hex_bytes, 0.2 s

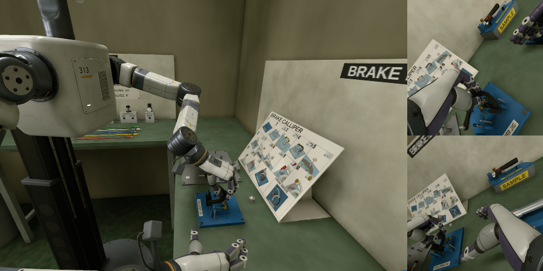R 41 390 308, 25 36 90, 96 0 -27, 96, tips 15 -12 123, 21 106 124, 4 106 125, -13 107 122, -28 104 102. L 77 395 473, 21 98 7, -95 18 25, 6, tips 15 -35 124, 24 -56 125, 6 -57 125, -10 -42 56, -22 -42 51. Base. Camera 474, 1 37 93, 100 -2 0

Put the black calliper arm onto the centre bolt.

8008008008008008000008008008008008008008008008008008008008008008007F77FD811749815827FFF7F18007FD7F480F7FA800800800800800800800800800800800800
